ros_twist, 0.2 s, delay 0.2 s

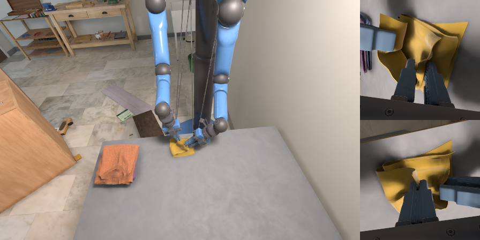R 452 148 858, -9 28 -96, -61 74 27, 2. L 440 212 833, 47 -60 -65, -40 51 -76, 18. Base. Camera 893 529 1643, -53 -42 -73, -57 82 -6

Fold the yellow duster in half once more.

right_twist: {linear: {x: -0.014, y: 0.013, z: -0.005}, angular: {x: -0.23, y: -0.14, z: 0.00}}
right_gripper: {position: 0.004}
left_twist: {linear: {x: -0.059, y: 0.074, z: 0.050}, angular: {x: 0.07, y: 0.08, z: 0.01}}
left_gripper: {position: 0.018}
cmd_vel: {linear: {x: 0.000, y: 0.000}, angular: {z: 0.00}}
